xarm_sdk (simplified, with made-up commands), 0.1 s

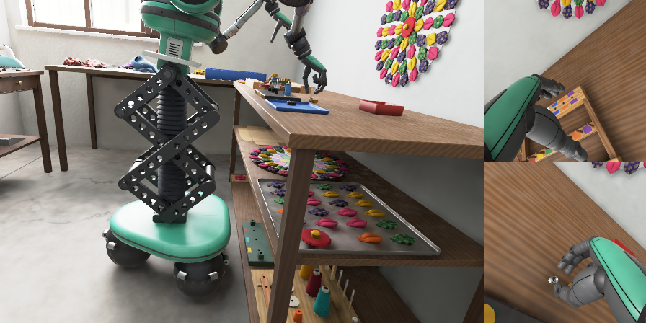R 521 -8 845, 0 0 -100, 100 -1 0, 22, tips 15 28 124, 23 66 125, 7 65 125, -10 40 66, -22 39 59. L 468 392 1051, 0 0 -100, -100 0 0, 96, tips 15 12 123, 21 -106 124, 4 -106 125, -13 -107 122, -28 -104 102. Base. Camera 119 -1169 916, 12 94 -31, 99 -10 9
right.set_servo_cartesian([520.9, -7.5, 845.4, -180.0, -0.1, 89.5])
right.set_gripper_position(195)
right.move_thumb(14.9, 28.4, 124.3)
right.move_index(23.2, 65.7, 125.4)
right.move_middle(6.7, 65.1, 125.0)
right.move_ring(-9.6, 39.8, 66.0)
right.move_little(-21.7, 39.5, 59.1)
left.set_servo_cartesian([468.2, 391.8, 1050.8, 180.0, 0.0, -90.0])
left.set_gripper_position(850)
left.move_thumb(15.0, 12.0, 123.1)
left.move_index(21.1, -105.7, 124.2)
left.move_middle(3.9, -106.2, 125.3)
left.move_ring(-12.6, -106.9, 121.5)
left.move_little(-28.2, -104.4, 102.2)
base.move(0.0, 0.0, 0.0)

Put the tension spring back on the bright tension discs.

right.set_servo_cartesian([520.7, -7.9, 835.4, -179.9, -0.1, 89.5])
right.set_gripper_position(197)
right.move_thumb(15.1, 28.6, 124.4)
right.move_index(23.1, 65.9, 125.4)
right.move_middle(6.6, 65.2, 125.0)
right.move_ring(-9.6, 39.9, 65.5)
right.move_little(-21.5, 39.5, 59.2)
base.move(0.1, 0.0, 0.0)
